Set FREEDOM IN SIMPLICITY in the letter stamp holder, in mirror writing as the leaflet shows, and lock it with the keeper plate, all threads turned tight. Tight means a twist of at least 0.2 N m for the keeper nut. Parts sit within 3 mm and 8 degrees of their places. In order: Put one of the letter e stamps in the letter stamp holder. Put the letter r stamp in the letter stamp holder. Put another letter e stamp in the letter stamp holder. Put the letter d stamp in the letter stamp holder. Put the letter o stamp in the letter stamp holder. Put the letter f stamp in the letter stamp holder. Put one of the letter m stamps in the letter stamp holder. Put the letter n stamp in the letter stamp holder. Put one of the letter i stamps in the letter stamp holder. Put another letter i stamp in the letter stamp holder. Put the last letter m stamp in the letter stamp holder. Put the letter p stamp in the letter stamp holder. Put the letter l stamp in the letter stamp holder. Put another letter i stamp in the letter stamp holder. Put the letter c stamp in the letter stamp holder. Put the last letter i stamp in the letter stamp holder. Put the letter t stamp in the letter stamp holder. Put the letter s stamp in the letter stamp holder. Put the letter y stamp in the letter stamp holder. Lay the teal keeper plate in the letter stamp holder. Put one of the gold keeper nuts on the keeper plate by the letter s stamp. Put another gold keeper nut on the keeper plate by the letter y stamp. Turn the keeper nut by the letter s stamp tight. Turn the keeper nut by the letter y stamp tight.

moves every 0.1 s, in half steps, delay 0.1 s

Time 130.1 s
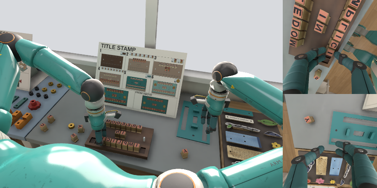C539 R565640375500600500508500600028t500477645i512522647m488522647e599585308 L463649367499600501513501401023t500521645i512480647m488480646e394569390

L412472545498510499500e386504465
L397486553497510501500e375512456
L393494553499510502500
L395498552499510502500
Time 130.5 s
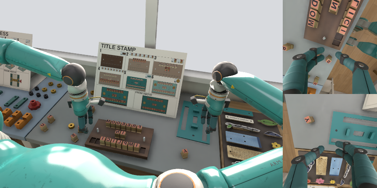C539 R565640375500600500508500600028t500477645i512522647m488522647e599585308 L444643377500600500505500400028t500523645i512478647m488478646e367571380

L397500553499510502500
L396504555501508503500
L396508555502508501500
L398514551500510500500
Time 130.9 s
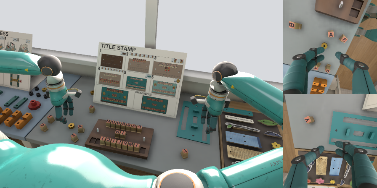C539 R565640375500600500508500600028t500477645i512522647m488522647e599585308 L422644389500600500499500400028t500523645i512478647m488478646e348577366

L402518548499510502500
L421524540499510502500
L446528530501510503500
L473520516502506501500
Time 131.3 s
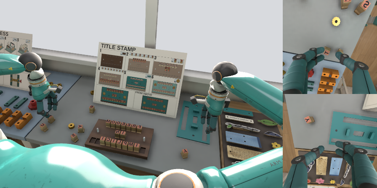C539 R565640375500600500508500600028t500477645i512522647m488522647e599585308 L403648399500600499491500400028t500523645i512478647m488478646e341580357

hold
hold
hold
L502512501
